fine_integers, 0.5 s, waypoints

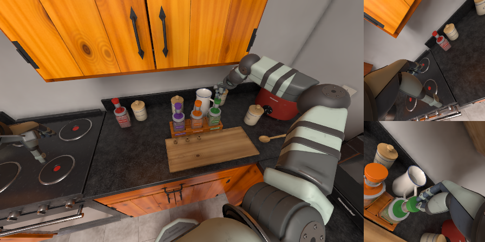R 561 -470 247, 0 1 -100, 94 -33 0, 0, tips 12 31 105, 20 44 106, 5 43 106, -8 34 55. L 472 230 351, 0 0 -100, -100 0 0, 81, tips 13 10 103, 18 -89 104, 3 -89 105, -11 -90 102. Base. Camera 126 -36 668, 62 -29 -73, -43 -90 0
56115,-46975,24734,-25648,-18104,-99,0,1238,3146,10473,2016,4363,10592,529,4311,10576,-814,3366,5506,47161,23015,35057,22215,-22212,-41,8060,1260,1029,10332,1775,-8899,10427,337,-8948,10526,-1056,-9013,10209,0,0,0

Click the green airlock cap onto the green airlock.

55959,-47149,22289,-25646,-18105,-99,0,1446,5064,9778,1730,3404,10188,439,3446,10094,-814,3366,5306,47061,23106,35085,22210,-22207,-20,8060,1259,1028,10332,1776,-8899,10427,337,-8948,10526,-1057,-9013,10209,-13,3,0
